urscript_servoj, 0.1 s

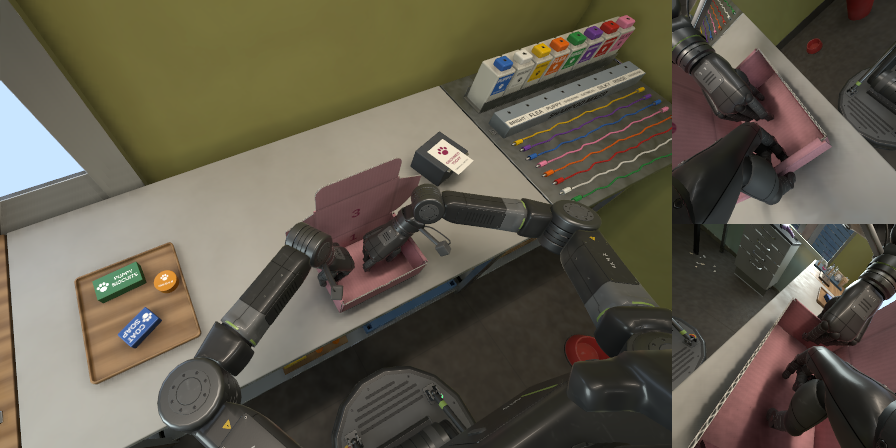R joints 70 35 -76 93 93 -61 -41, 461 -53 17, 0 0 -100, 0 100 0, 31, tips 16 15 124, 15 78 125, 6 44 74, -10 40 66, -21 39 60. L joints 83 33 -86 93 90 -71 -32, 467 88 40, 0 29 -96, 0 96 29, 3, tips 15 -32 123, 17 -56 123, 6 -45 63, -10 -43 56, -22 -42 51. Torso joints 251. Base. Camera 204 241 859, 42 -26 -87, -46 -89 4
servoj([1.2182, 0.6085, -1.3205, 1.6226, 1.6239, -1.0691, -0.7084]) # right
rq_move(172) # right
set_thumb([0.016, 0.015, 0.124]) # right
set_index([0.015, 0.078, 0.125]) # right
set_middle([0.006, 0.044, 0.074]) # right
set_ring([-0.010, 0.040, 0.066]) # right
set_little([-0.021, 0.039, 0.060]) # right
servoj([1.4410, 0.5726, -1.5014, 1.6276, 1.5696, -1.2344, -0.5510]) # left
rq_move(246) # left
set_thumb([0.015, -0.032, 0.123]) # left
set_index([0.017, -0.056, 0.123]) # left
set_middle([0.006, -0.045, 0.063]) # left
set_ring([-0.010, -0.043, 0.056]) # left
set_little([-0.022, -0.042, 0.051]) # left
set_torso([0.251])
set_base([0.000, 0.000, 0.0000])

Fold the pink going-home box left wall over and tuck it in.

servoj([1.2066, 0.6112, -1.3248, 1.6200, 1.6205, -1.0611, -0.7147]) # right
rq_move(212) # right
set_thumb([0.018, 0.019, 0.124]) # right
set_index([0.016, 0.074, 0.124]) # right
servoj([1.4093, 0.6500, -1.4178, 1.6569, 1.6636, -1.1831, -0.6325]) # left
rq_move(240) # left
set_thumb([0.015, -0.030, 0.123]) # left
set_index([0.017, -0.058, 0.122]) # left
set_middle([0.006, -0.044, 0.063]) # left
set_ring([-0.011, -0.043, 0.055]) # left
set_base([0.000, 0.000, 0.0004])
